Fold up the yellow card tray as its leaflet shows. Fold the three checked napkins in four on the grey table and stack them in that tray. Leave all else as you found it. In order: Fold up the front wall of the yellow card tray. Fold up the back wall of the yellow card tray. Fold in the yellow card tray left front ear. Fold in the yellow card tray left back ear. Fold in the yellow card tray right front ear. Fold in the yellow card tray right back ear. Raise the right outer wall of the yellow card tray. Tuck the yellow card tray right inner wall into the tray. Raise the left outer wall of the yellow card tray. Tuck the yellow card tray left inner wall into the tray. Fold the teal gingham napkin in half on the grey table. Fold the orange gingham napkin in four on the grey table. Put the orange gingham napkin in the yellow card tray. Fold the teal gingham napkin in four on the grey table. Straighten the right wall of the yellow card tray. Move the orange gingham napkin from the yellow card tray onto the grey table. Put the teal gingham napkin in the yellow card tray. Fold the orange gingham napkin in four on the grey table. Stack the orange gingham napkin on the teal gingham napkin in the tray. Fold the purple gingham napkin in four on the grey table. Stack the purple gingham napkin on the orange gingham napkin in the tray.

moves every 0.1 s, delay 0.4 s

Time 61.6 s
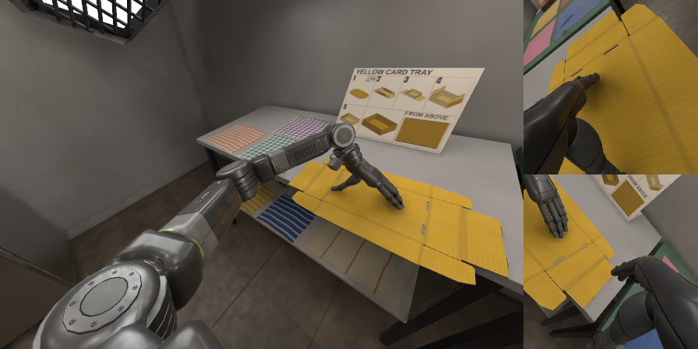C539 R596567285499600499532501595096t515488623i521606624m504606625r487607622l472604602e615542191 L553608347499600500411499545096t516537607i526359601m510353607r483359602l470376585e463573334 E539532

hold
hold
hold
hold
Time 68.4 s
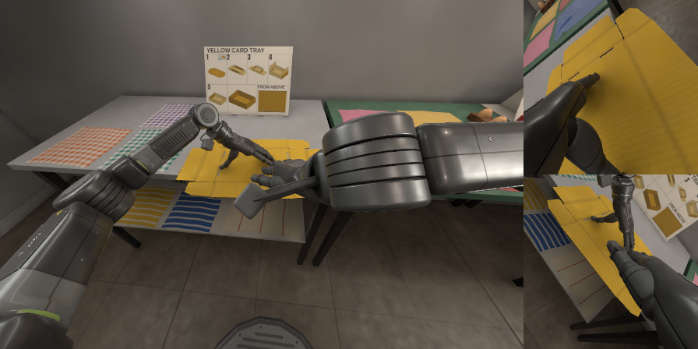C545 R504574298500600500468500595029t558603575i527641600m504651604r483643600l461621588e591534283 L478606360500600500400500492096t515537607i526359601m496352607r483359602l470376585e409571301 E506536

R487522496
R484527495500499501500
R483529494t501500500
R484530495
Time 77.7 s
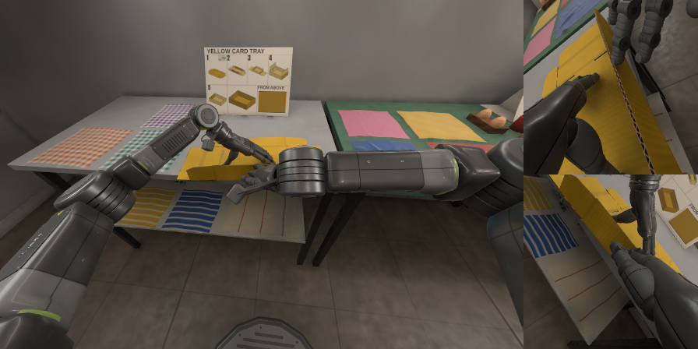C545 R495595319499600502464498593031t556603574i526641600m504657597r483642601l460623585e584547289 L478607362499600500401499490096t514537606i526359601m512351606r483359602l470376585e409571302 E506536

R501488498r500499500 L499511496
R501486496
R500486494m499499501
R500486492m500503497r500505494
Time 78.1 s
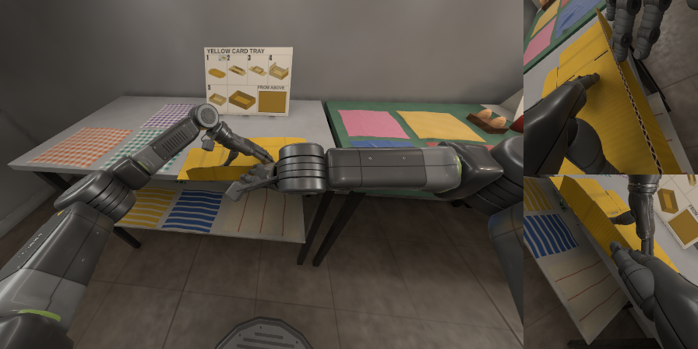C545 R495593318499600501464499593028t556603574i526641600m505652603r483642601l460623585e584546289 L478607362499600500401499490096t514537606i526359601m512351606r483359602l470376585e409571301 E506536

R500487491m500505495e499490499
R500489491e500491499
R500491493m500502497e500493499
R500493495e500495499
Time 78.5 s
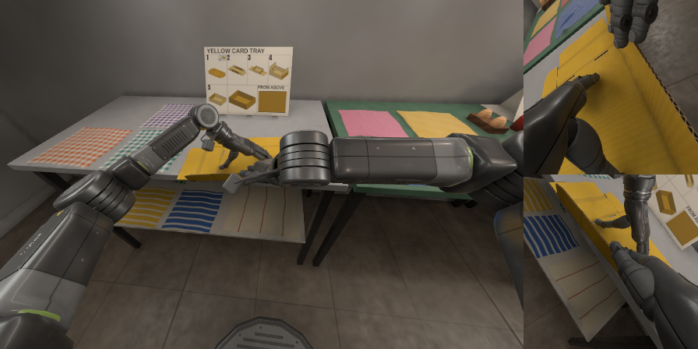C545 R495588317500600500464500593026t556603574i526641600m504648608r483639605l460623585e584543288 L478607361499600500401499490096t514537606i526359601m512351606r483359602l470376585e409571301 E506536

hold
R501498498
L499512497
hold
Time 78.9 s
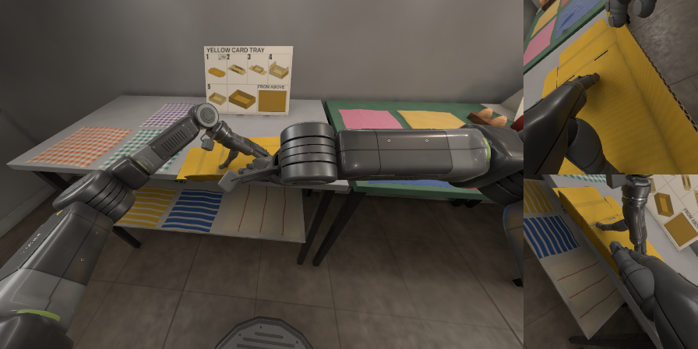C545 R495584314500600500464500593028t556603574i526641600m504653603r483642602l460623585e584539288 L478606361499600500401499490096t514537606i526359601m512351606r483359602l470376585e409571301 E506536

hold
R500500500i500500499
hold
R500500500i500500499r499503496
R500500500i500504495
hold
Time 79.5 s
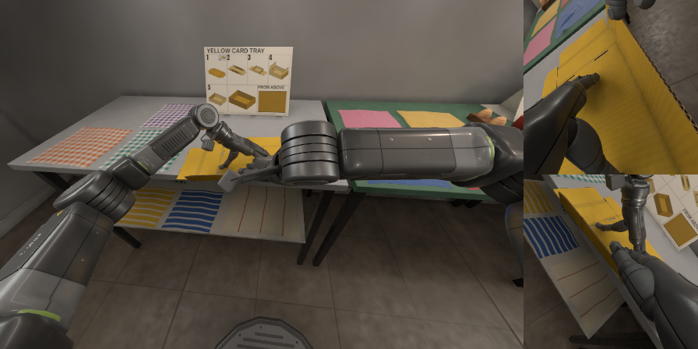C545 R495584313500600500464500593029t556603574i526641600m504653602r483642602l460623585e584539288 L478607361499600500401499490096t514537606i526359601m512351606r483359602l470376585e409571301 E506536

hold
Ri501504495
hold
L499510496
L499506496
L501502499499502502500
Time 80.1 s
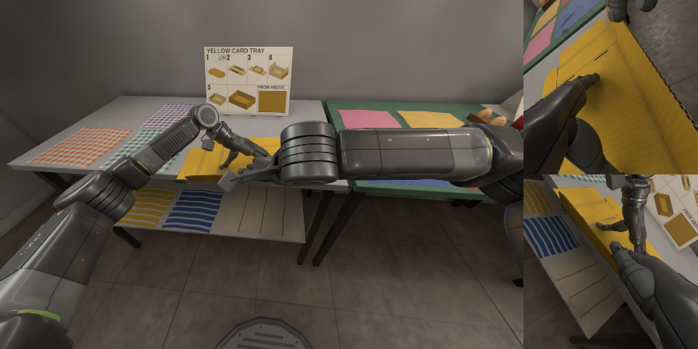C545 R495584313500600500464500593028t556603574i526641601m504653602r482642602l460623585e584539288 L478607361499600500401499490096t514537606i526359601m512351606r483359602l470376585e409571301 E506536

L504499504499503502500
R501499499 L507498509499505502500
R501499499 L510499514500505502500
L511501517500505502500
L511502518500505502500
L507502511
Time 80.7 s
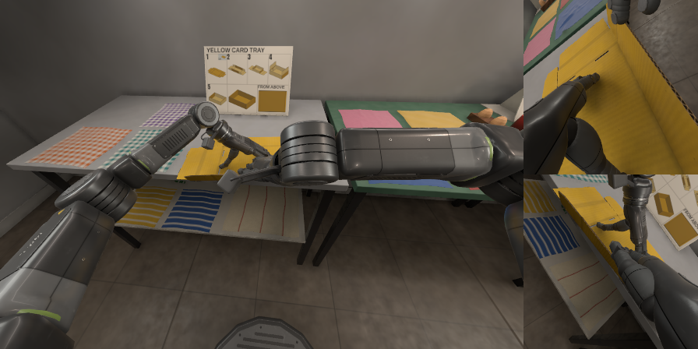C545 R495584313500600500464500593029t556603574i527641600m504653602r482642602l460623585e584539287 L478606362499600499400499491096t515537607i526359601m514353607r483359602l470376585e410570302 E506536

L503502504
hold
hold
L500499499500500500500
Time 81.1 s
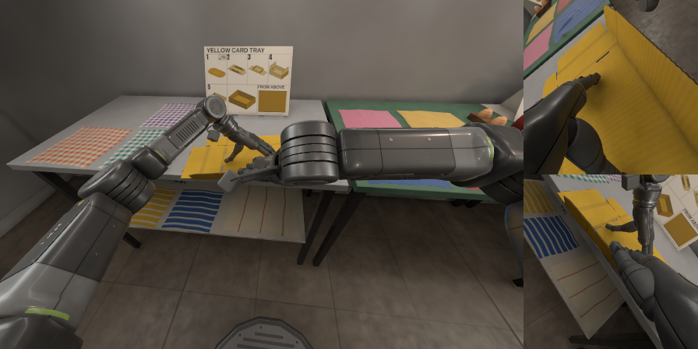C545 R495584313500600500464500593029t556603574i527641600m504653602r482642602l460623585e584539287 L482605368499600499400499498096t515536607i527360601m515356609r483359602l470376585e421567305 E506536

hold
hold
hold
hold
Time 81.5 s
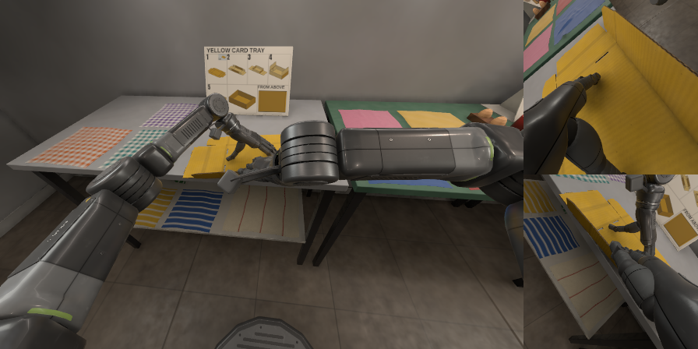C545 R495584313500600500464500593029t556603574i527641600m504653602r482642602l460623585e584539287 L483605369499600499400499500096t515536607i527360601m515356609r483359602l470376585e424566306 E506536

L501499502501499501500
Ri500499500 L502498505
L502498505501499502500
hold
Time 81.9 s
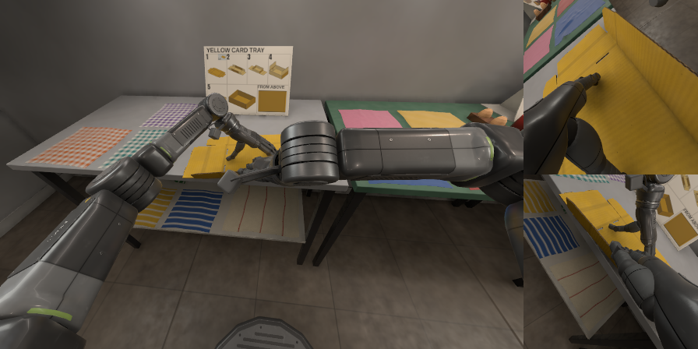C545 R495584313500600500464500593029t556603574i527641600m504653602r482642602l460623585e584539287 L483605369500600499400500500096t515536607i527360601m515357610r483359602l470376585e423566306 E506536

Ri500505494 L500499499501500501500
R500499499
hold
hold
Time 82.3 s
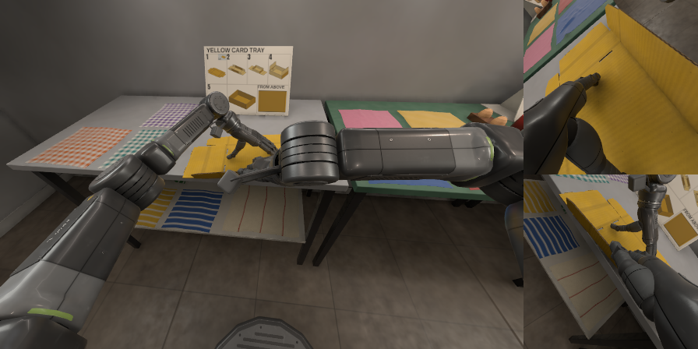C545 R495584313500600500464500593027t556603574i526638604m504653602r482642602l460623585e584539287 L483605371499600500400499499096t515536607i527360601m515357611r483359602l470376585e425565306 E506536

Rr500503496
L500500499
L500501499
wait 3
L500503499
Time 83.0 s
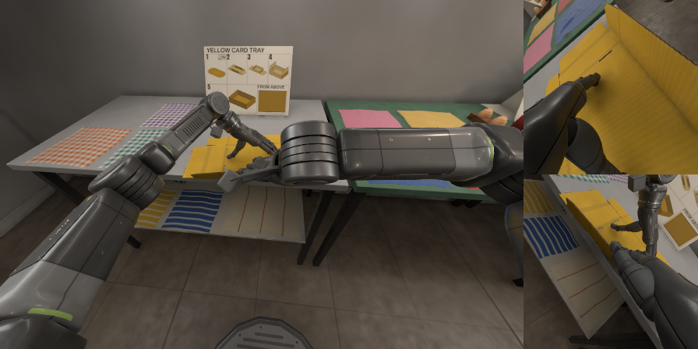C545 R495584313500600500464500593028t556603574i526640601m504653602r483642602l460623585e584539287 L483605371499600500400499499096t515536607i527360601m515357611r483359602l470376585e425565306 E506536

L500507499
L500509499
L500509499
L500508499
L500509499
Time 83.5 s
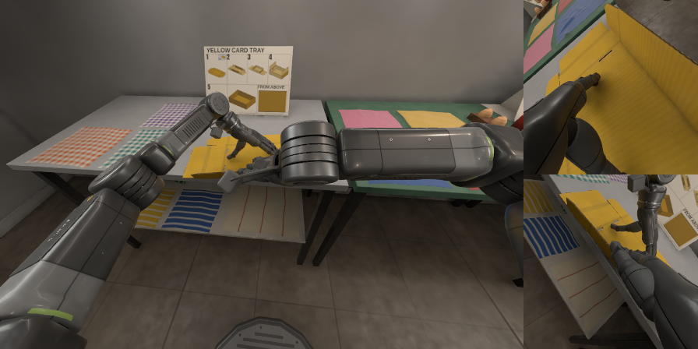C545 R495584313500600500464500593028t556603574i526640601m504653602r483642602l460623585e584539287 L483605371499600500400499499096t515536607i527360601m515357611r483359602l470376585e425566306 E506536

L500510498
L500510498
Lm499505504
hold
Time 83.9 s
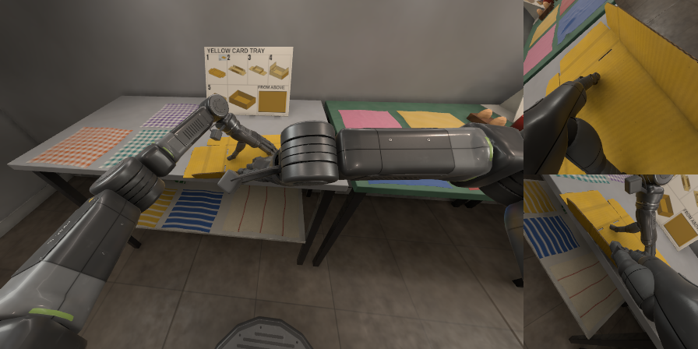C545 R495584313500600500464500593028t556603574i526641601m504653602r483642602l460623585e584539288 L483606372501600501400501499096t515537607i527359600m515356609r483359602l470376585e425567306 E506536

hold
R502503499 L500511499
R503507498
R505513496500499500500
R506517496
R506521496500499500500
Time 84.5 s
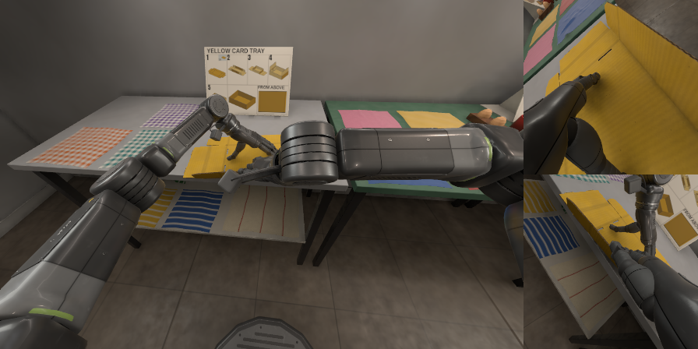C545 R495584314500600500464500593028t556603574i526641601m504653602r483642602l460623585e584539288 L483606372501600501400501499096t515537606i527359600m515355609r483359602l470376585e425567307 E506536

R505521498500499500500
R504523500
R503522504
R501517510
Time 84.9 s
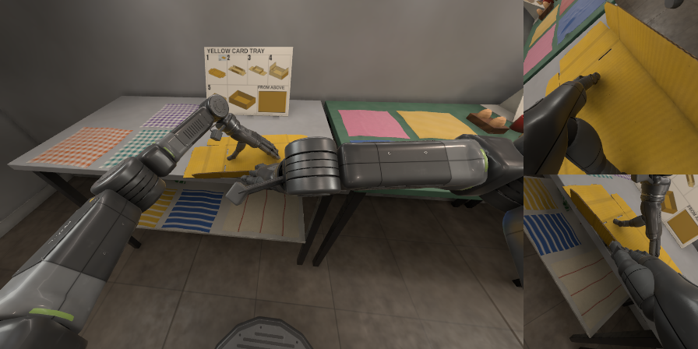C545 R497589312500600500463500593028t556603574i526641601m504653602r483642602l460623585e586542288 L483606372501600501400501499096t516537606i527359600m515355608r483359602l470376585e425567307 E506536

R500510514
R499503514e498499501
R499498512
R499495510
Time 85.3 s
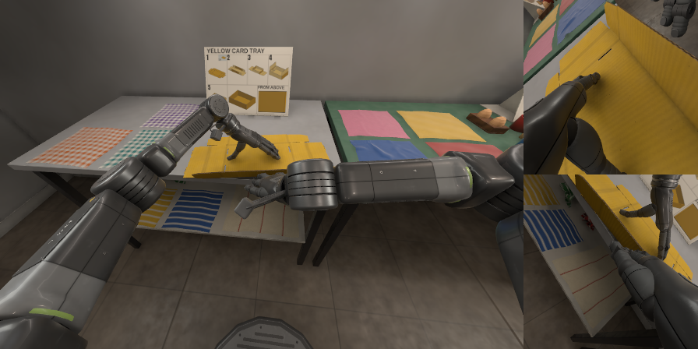C545 R498599313500600500462500593028t556603574i526641601m504653602r483642602l460623585e587548287 L483606372501600501400501499096t516537606i527359600m515355608r483359602l470376585e425567307 E506536

R500494508m500500501
R500494508
R500495509m499502498
R500495510r499504495
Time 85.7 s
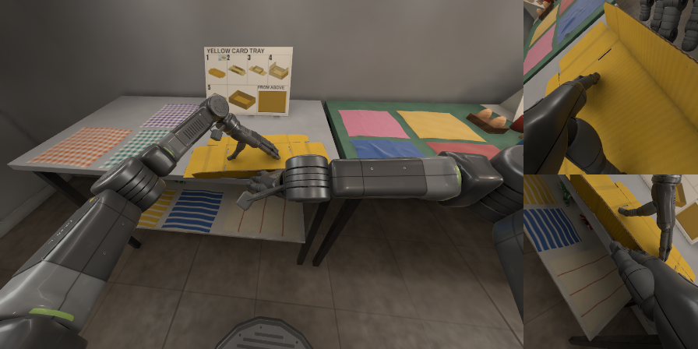C545 R498600318500600499462501593028t556603574i526641601m505652603r483642602l460623585e587549288 L483606372500600501400501499096t516537606i527359600m515355608r483359602l470376585e425567307 E506536

R500496510m499504495r499504494
R500497510r499505493
R500498510m499505494r499505493
R499499510m498506493r499504493
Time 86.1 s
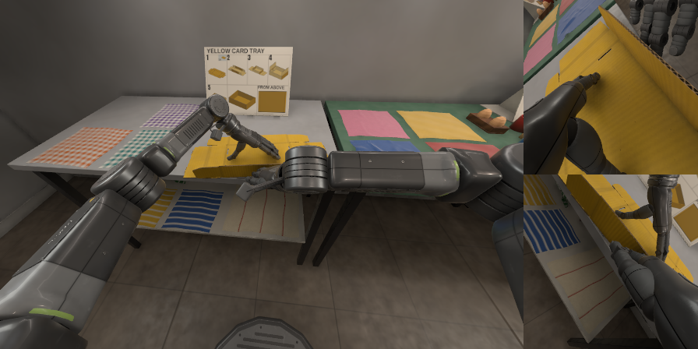C545 R498599322500600499462501593027t556603574i526641600m505650606r483641602l460623585e586548288 L483606372500600501400500499096t515537606i527359600m515355608r483359602l470376585e425567307 E506536

R499501510r499504493
R499502511m498507492r500501498
R500503511r500500499
R500504510m498507491r500499500
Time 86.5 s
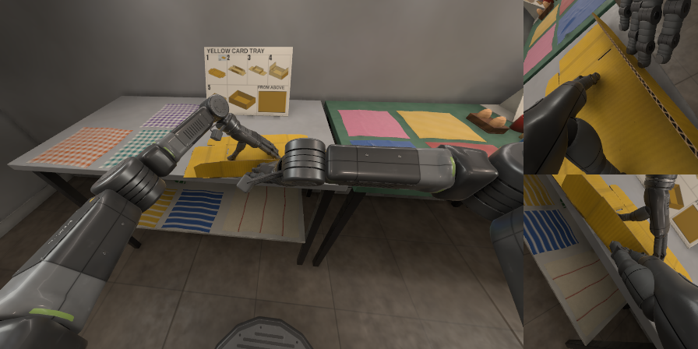C545 R498598325500600499462501592027t556603574i526641600m505650606r483643600l460623585e586548288 L483606372500600501400500499096t515537606i527359600m515355608r483359602l470376585e425567307 E506536

R500505509m498507492r500499500
R500506508r500503496
R500506508
R500507506m497501498
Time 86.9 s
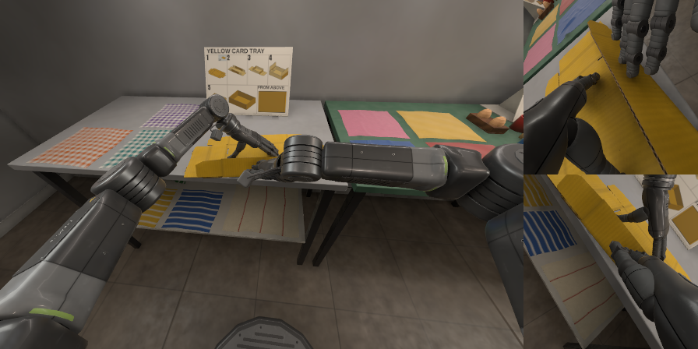C545 R497599329500600500462500592028t556603574i526641600m505652604r482642601l460623585e585549289 L483606372500600501400500499096t514537606i527359600m514355608r483359602l470376585e425567307 E506536

R500508506m497500499
R500510506m497500499 L499511498
R501511506 L499512498
R501509505m498499502r500504495
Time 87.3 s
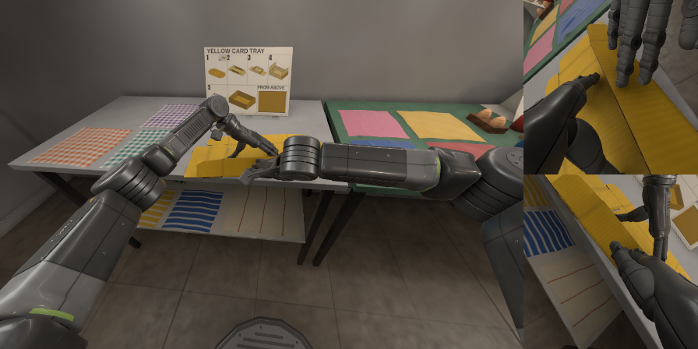C545 R497601332500600500462499592031t556603574i526641600m505657597r483641602l460623585e584550289 L483606372500600501400500499096t514537606i527359600m514355608r483359602l470376585e425567307 E506536

Ri501500500m498498503
Rr499504494
Rr499504494
Ri500500499m498497503r499504494 L499513499
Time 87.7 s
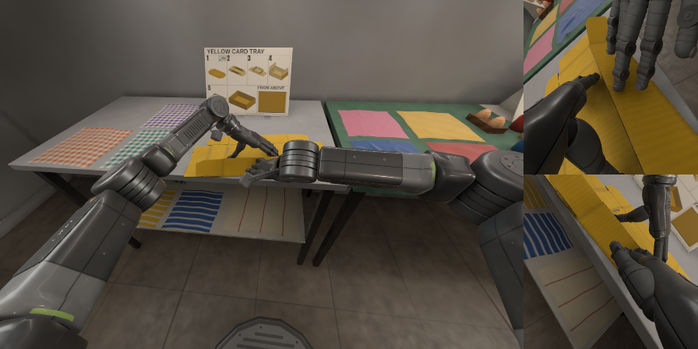C545 R497603334499600503462496592031t556603574i526641600m504657596r483641602l460623585e584552290 L483607373500600501400500499096t512537606i526359600m513354608r483359602l470376585e425567307 E506536

R502506503494501498500m498497504r499504494
R504504501491501497500r499503493e496493502
R504501499490501497500i500504496
R503500496i500506493m497495506r500501496
R502500494494501498500m496493508r500499502
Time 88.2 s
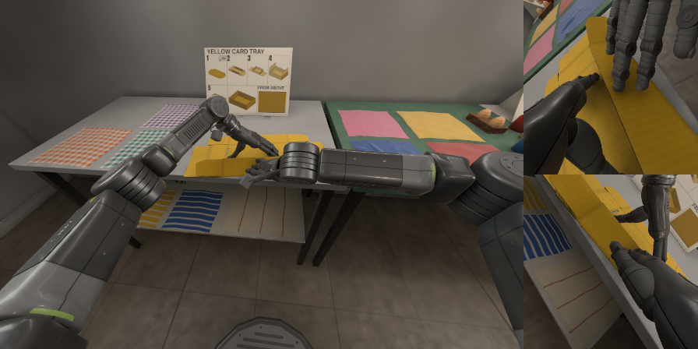C545 R497603334498600504462495592030t556603574i527639602m504657598r483643600l460623585e584553290 L483607373500600501400500499096t512537606i526359601m513354608r483359602l470376585e425567307 E506536

R503499491m496492509
R502499490i500500499r500498504 L499512498
R502499489m497494507r500500501
R501500488i500500499m498494507
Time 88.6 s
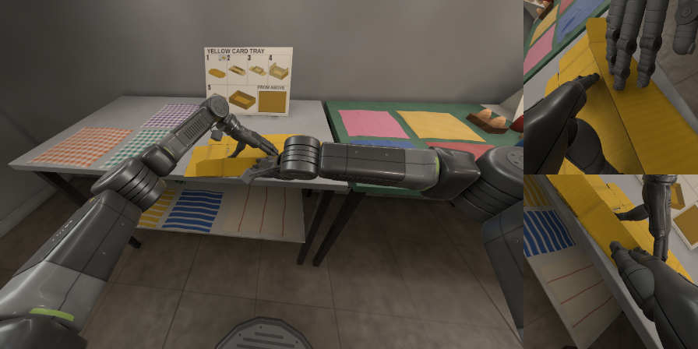C545 R498601333500600500461500592031t556603574i527640601m506658596r482646594l460623585e584550289 L483607372500600501400500499096t513537606i526359601m513354608r483359602l470376585e425567307 E506536

R501500488i501504495m499495506
R501502489
R501503489m500498502
R501504489m500501499
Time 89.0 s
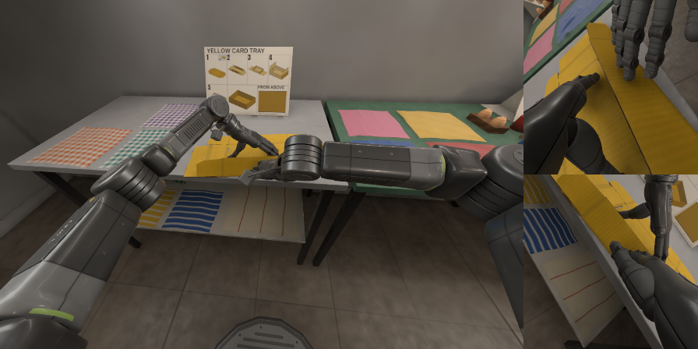C545 R498600329501600498462502592028t556603574i526639602m503653602r482645598l460623585e585549289 L483606372500600501400500499096t514537606i527359601m514354608r483359602l470376585e425567307 E506536

R501504489m502504495
R501504486i500503496m502505495
R501505480
R501502478m501502498e503497498
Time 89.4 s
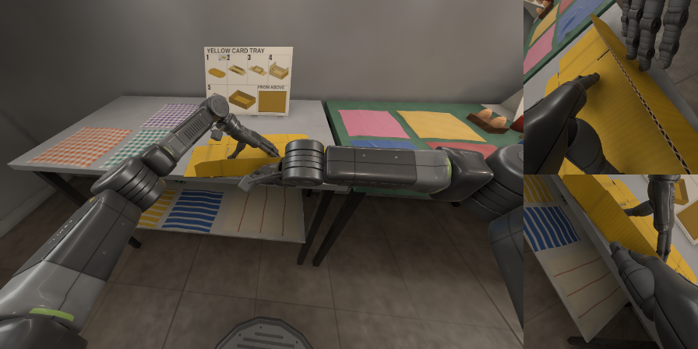C545 R498601325501600497462504592026t556603574i527640601m502648608r483645597l460623585e586549288 L483606372500600501400500499096t514537606i527359601m514354608r483359602l470376585e425567307 E506536

R501497481
R501493489
R500496495
hold
